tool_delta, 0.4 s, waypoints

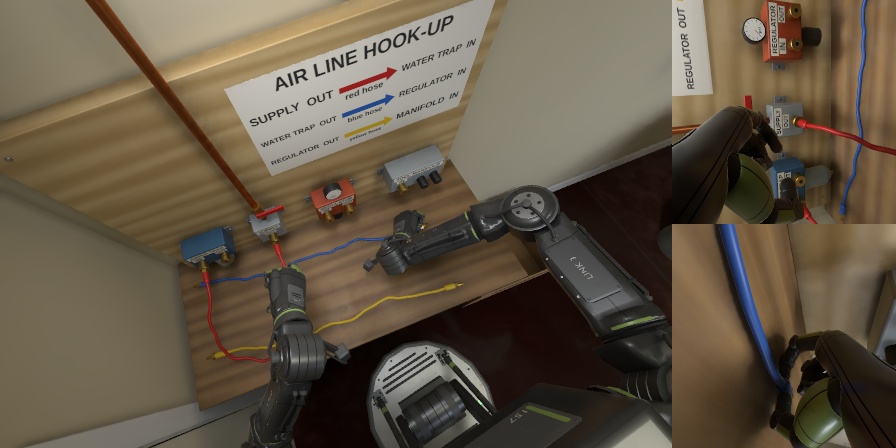R 158 849 347, 67 73 18, -22 -3 97, 0, tips 17 36 105, 25 59 107, 7 43 68, -10 40 61, -21 40 55. L -201 638 133, -68 71 19, -26 0 -97, 17, tips 17 -24 106, 17 -70 107, 7 -43 75, -10 -40 66, -22 -39 59. Base. Camera 854, -10 91 40, 99 11 0

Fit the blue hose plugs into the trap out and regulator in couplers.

R444487543504493501499t503510495i496488494m500500495r500501496l500501498 L541459490493494478500i500500500m500500500r500500500l501500500 B500500500
